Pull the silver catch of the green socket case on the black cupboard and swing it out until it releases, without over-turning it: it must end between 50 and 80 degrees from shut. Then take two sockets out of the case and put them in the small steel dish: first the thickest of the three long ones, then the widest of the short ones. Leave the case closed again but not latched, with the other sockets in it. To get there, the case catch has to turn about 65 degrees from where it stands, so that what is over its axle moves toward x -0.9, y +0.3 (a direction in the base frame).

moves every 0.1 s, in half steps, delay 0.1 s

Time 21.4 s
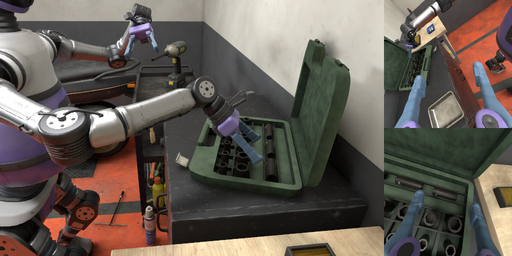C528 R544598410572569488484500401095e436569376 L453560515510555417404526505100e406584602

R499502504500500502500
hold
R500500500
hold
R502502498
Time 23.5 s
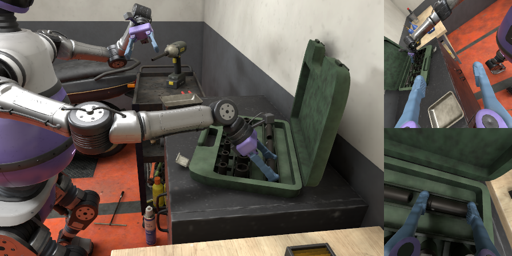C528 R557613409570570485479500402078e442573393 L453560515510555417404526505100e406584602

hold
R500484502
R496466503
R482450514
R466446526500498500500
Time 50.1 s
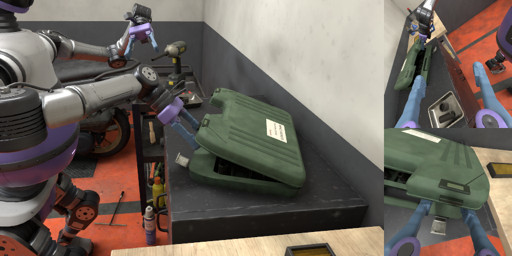C528 R506594417571568485479500402060e422551359 L453560515510555417404526505100e406584602

R477550505
R481538504
R485528504
R483522504500500502500
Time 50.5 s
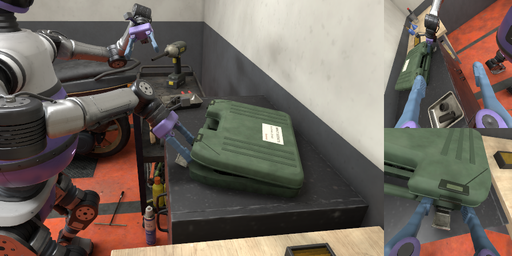C528 R502606418569571485479500402060e422555358 L453560515510555417404526505100e406584602

R481520504
R479518505500500500500
R479514505
R479508503
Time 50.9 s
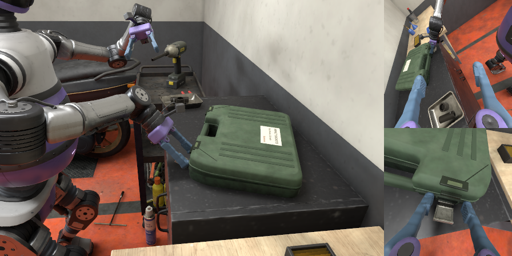C528 R498611419569571485479500402060e422557358 L453560515510555417404526505100e406584602

R482508502
R490506503
hold
hold
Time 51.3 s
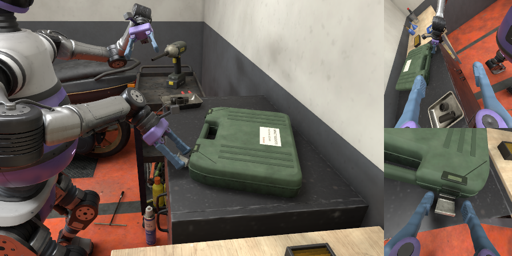C528 R495612419569571485479500402060e421558357 L453560515510555417404526505100e406584602

hold
R494486499
R488470500
R476452499500496502500e482476484
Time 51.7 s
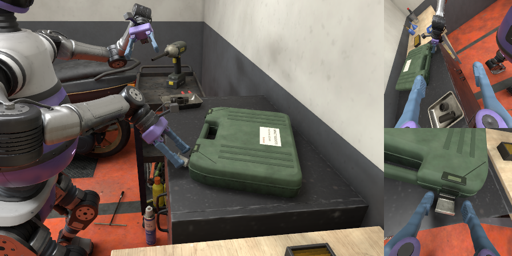C528 R494610419569571485479500402060e421557357 L453560515510555417404526505100e406584602

R464440495501490506500e469468476
R455432488501486508500
R450432484501482510500
R458444485501482508500
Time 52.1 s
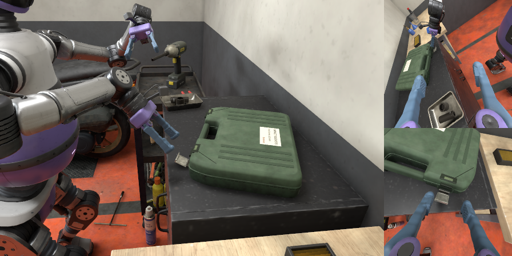C528 R485596418567574491487500401060e414552352 L453560515510555417404526505100e406584602

R467460488501486506500
R483478494
R492490497500498502500
hold
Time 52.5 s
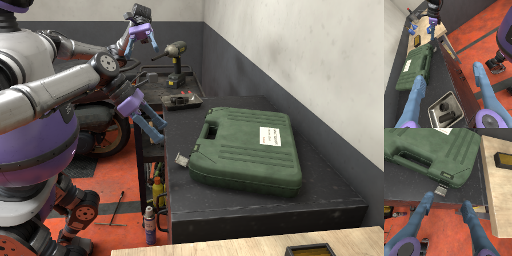C528 R479589416565576497496500400060e406551347 L453560515510555417404526505100e406584602

R500500500
hold
hold
R500500500
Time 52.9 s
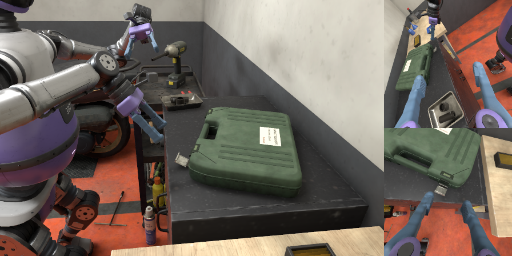C528 R479589416564577497496500400060e406550346 L453560515510555417404526505100e406584602

hold
hold
hold
hold
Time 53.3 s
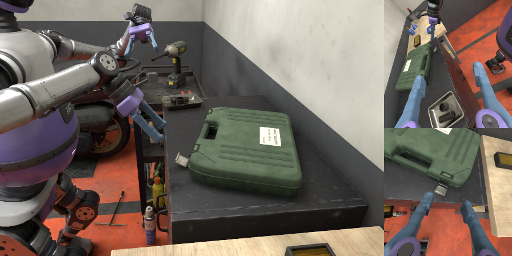C528 R479589416564577497496500400060e406550346 L453560515510555417404526505100e406584602

done
